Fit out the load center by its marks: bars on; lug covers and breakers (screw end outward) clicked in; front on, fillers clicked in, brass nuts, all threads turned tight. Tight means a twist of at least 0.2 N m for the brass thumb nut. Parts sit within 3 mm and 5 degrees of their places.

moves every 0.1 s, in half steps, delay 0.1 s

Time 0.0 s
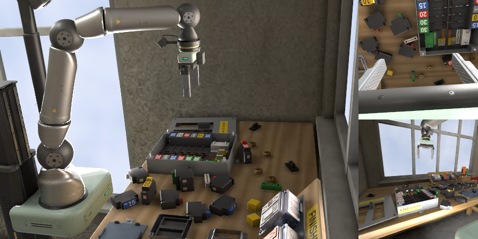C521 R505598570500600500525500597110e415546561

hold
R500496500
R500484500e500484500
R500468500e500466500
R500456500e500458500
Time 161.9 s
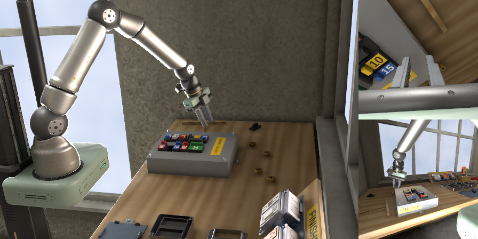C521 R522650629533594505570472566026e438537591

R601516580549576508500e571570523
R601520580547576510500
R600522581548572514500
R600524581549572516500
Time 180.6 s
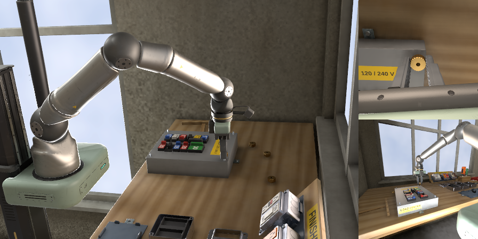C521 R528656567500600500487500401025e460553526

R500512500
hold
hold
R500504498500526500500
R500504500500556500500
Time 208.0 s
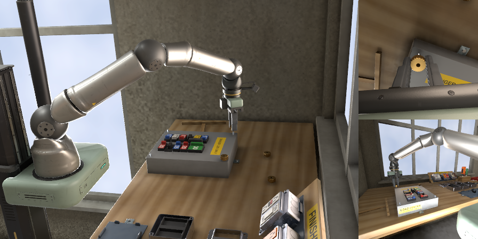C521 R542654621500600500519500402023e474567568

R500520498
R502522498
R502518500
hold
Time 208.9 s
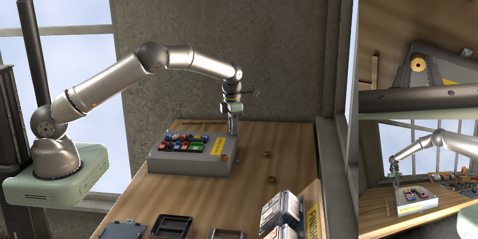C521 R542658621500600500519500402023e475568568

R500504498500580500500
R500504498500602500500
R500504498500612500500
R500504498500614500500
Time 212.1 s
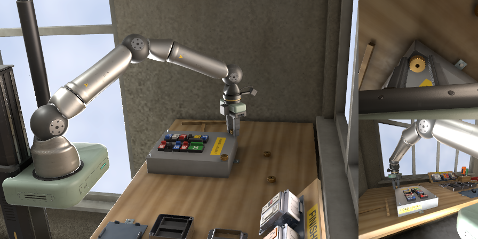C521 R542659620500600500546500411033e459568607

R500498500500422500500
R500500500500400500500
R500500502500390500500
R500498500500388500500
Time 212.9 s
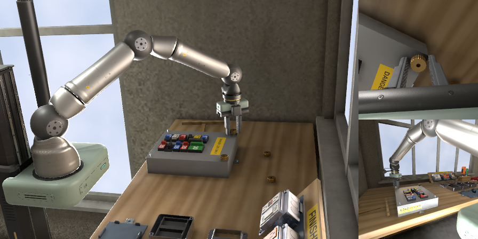C521 R542659621501600500592499539033e462563598

R500500500500390500500
R500500500500390500500
R500500500498390500500
R500500500498390500500
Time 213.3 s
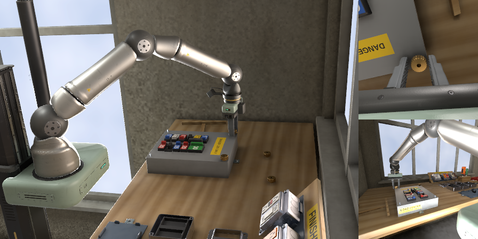C521 R542659620500600501540499592033e465562591

R500500500500388500500
R500500498500388500500
R500500500500390500500
R500500500500390500500
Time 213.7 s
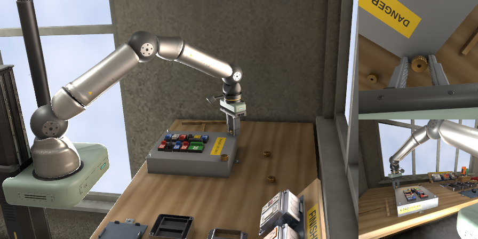C521 R542659620500600500448500585033e467562585

R500500500500388500500
R500500500500388500500
R500500500500390500500
R500500500500394500500
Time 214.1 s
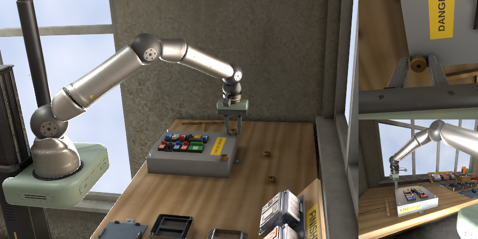C521 R542659620500600500401500516033e470564579

R500500500500412500500
R500500500500438500467
R500500500500468500500
R500500500500490500500
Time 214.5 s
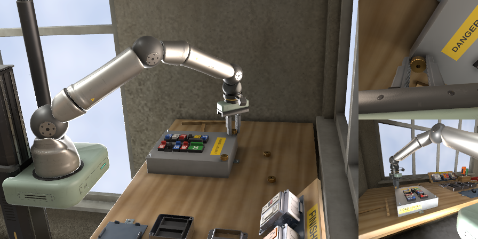C521 R542659620500600500409500459024e472565575

hold
hold
hold
R498500500500524500500
R498500500500552500500
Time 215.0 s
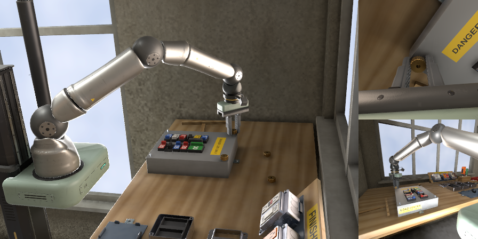C521 R542659620500600500409500460024e472565575

R500500500500580500500
R500500500500600500500
R500500500500608500500
R500500500500610500500
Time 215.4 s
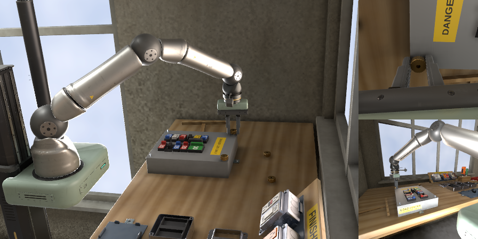C521 R542659620500600500403500524024e470564578

R500500500500612500500
R502500500500612500500
R502500500500612500500
R502500500500610500500
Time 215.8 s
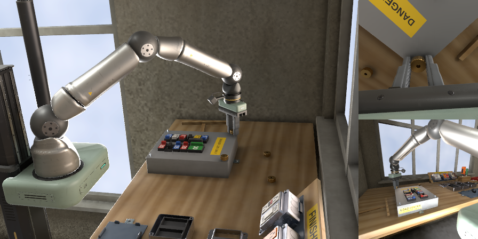C521 R542659621500600500454500589023e468562584

R502500500500610502500
R502500498500612502500
R502500498500612500500
R502500498500612500500
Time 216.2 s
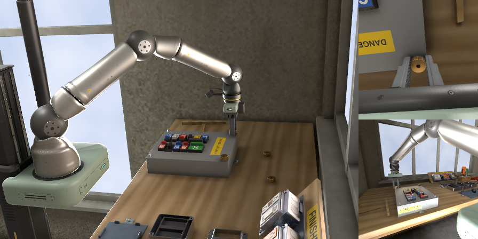C521 R542659621500600500537500593023e465562590

R502500498500612500500e487506534
R502500498500610500500
R501500496500610500500
R501502496500612500500
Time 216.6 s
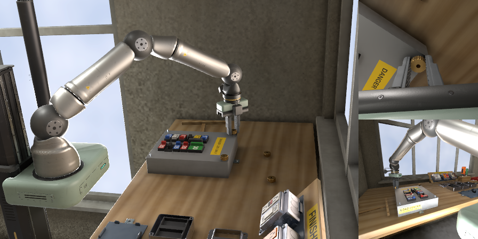C521 R542659621500600501590499543023e462563597

R501502496500612500500
R499502496500610500500
R499502496500612500500
R499502496500608502500
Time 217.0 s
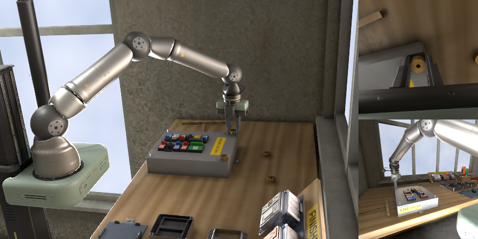C521 R542659621501600501587500450023e460565603

R499502496498586502500
R499502496498562500510
R497502497500534500500
R498500498
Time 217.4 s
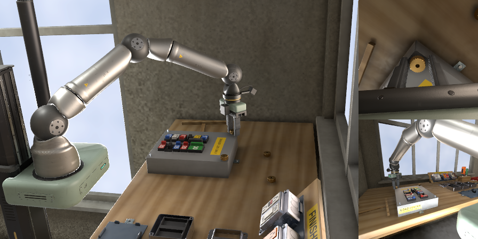C521 R542659620501600500544500410033e458567607

hold
R500500500498496502500
R500502500498476502500
R500502500500450500500
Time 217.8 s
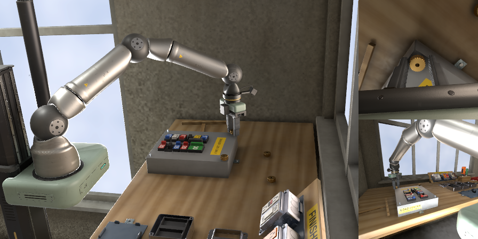C521 R542659620500600500546500411033e459568607

R500500500500422500500
R500500500500400500500
R500500500500392500500
R500498500500390500500
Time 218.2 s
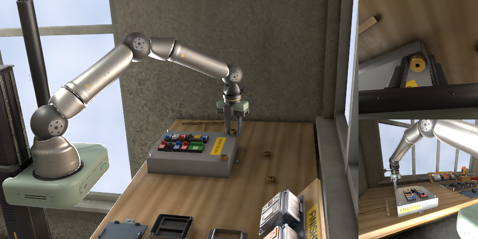C521 R542659620500600500590500456033e460566603

R500498500500388500500
R500500500500388500500
R500500500500388500500
R500500502500388500500
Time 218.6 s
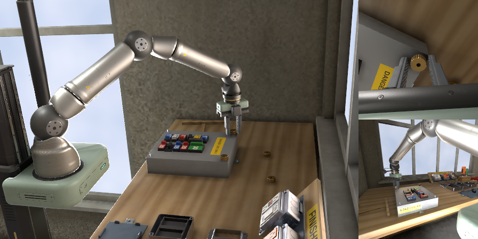C521 R542659620500600500592500540033e462564598

R500500500500390500500
R500500500500390500500
R500500500500388502500
R500500500500390502500
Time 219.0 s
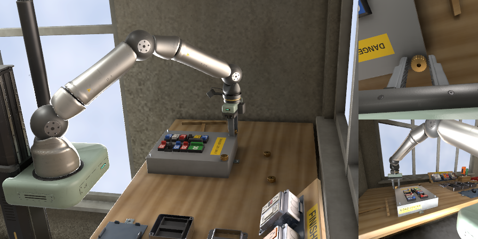C521 R542659621500600500530500595033e465563591

R500500500500390500500
R500500500500388500500
R500500500500388500500
R500502498500390500500
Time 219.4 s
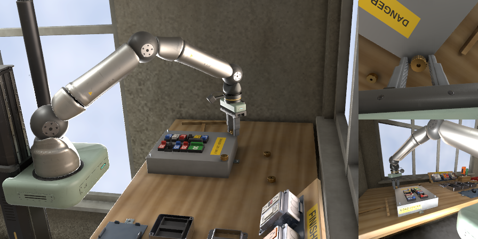C521 R542659621500600500448500585033e468563585

R500500500500390500500
R500500500500388500500
R500500500500390500500
R500500500500394500500
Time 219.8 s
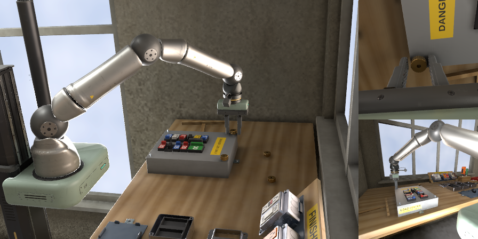C521 R542659620500600500404500526033e470564579

R500500500500412500500
R500500500500438500467
R500500500500468500500
R500500500500490500500
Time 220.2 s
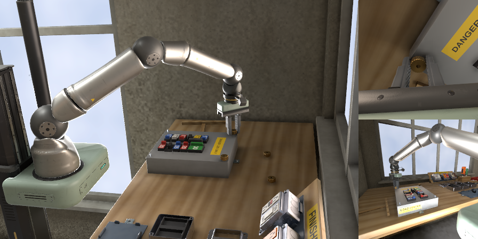C521 R542659620500600500409500459024e472565575

hold
hold
hold
R500500500500524500500
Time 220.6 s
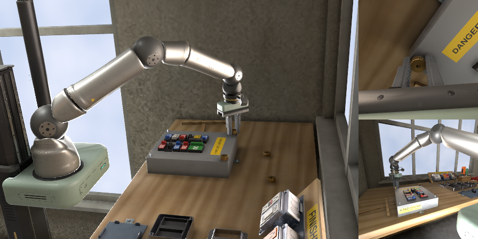C521 R542659620500600500410500457023e472565575

R500500500500552500500
R500500500500580500500e489490525
R500500500500600500500
R500500500500608500500
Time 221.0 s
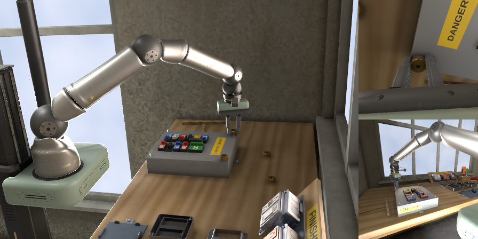C521 R542659620500600500400500503023e471564578

R500502500500610500500
R500502500500612500500
R502502500500612500500
R502502500500612500500
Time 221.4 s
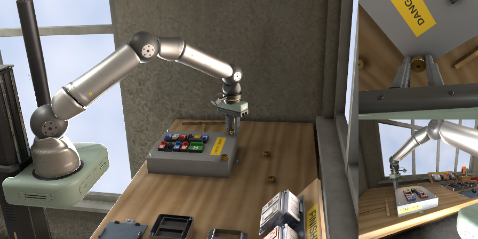C521 R542659621500600500436500577023e468563584

R502502500500610500500
R502502500500610500500
R502502498500612500500
R502502498500612500500
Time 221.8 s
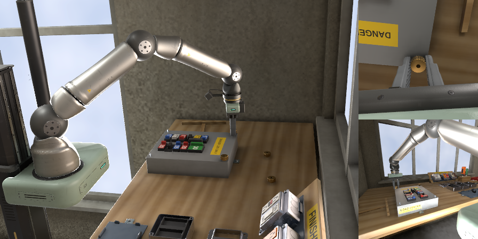C521 R542659621500600500516500599023e466562590

R502502498500612500500
R502502498500612500500
R502502498500610500500
R501502496500610500500
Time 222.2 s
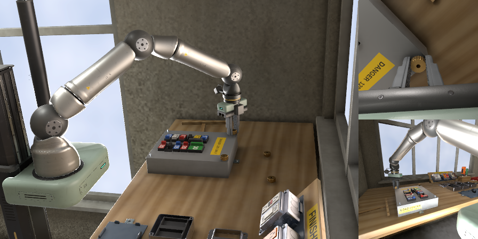C521 R542659621500600501585500552023e463563596

R501502496500612500500
R501502496500612500500
R501502496500612500500
R499502496500612500500
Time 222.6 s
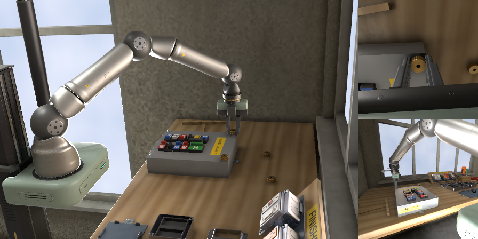C521 R542659621501600501595500470023e461565601

R499502496500606500500
R499502496500586500500
R499502496500562502510
R497502497500534502500
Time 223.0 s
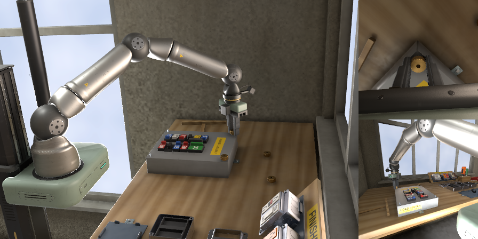C521 R542659621501600500551500414026e459567606

hold
hold
R500500500498496500500
R500500500498476500500
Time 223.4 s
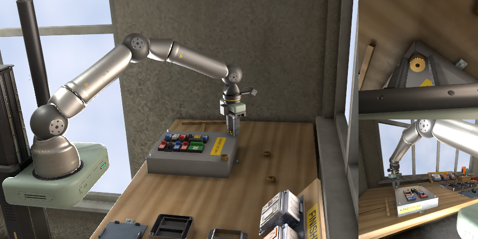C521 R542659620500600500543500410033e459567607

R500500500500450500500
R502500500502422500500
R500500500500400500500
R500500500500390500500
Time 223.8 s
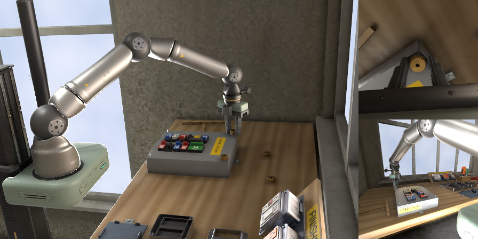C521 R542659620500600500579500438033e460566605

R500500500500388500500
R500500500500390500500
R500500500500390500500
R500500500500388500500e508496480
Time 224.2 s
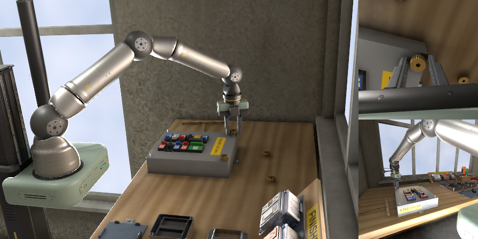C521 R542659621500600500598500519033e462564599

R500500500500388500500
R500500500500390500500
R500498500500390500500
R500500500500388500500
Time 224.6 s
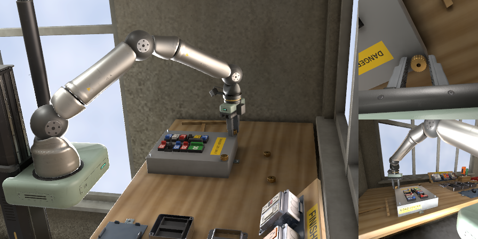C521 R542659620500600500550500586033e464563594

R500500500500388500500
R500500498500390500500
R500500500500390500500
R500500500500388500500
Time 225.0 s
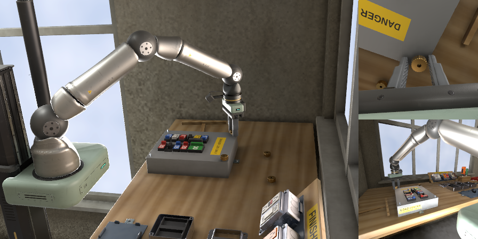C521 R542659620500600500467500594033e467562587

R500500500500390500500
R498500500500390500500
R500502500498388500500
R500502500498390500500
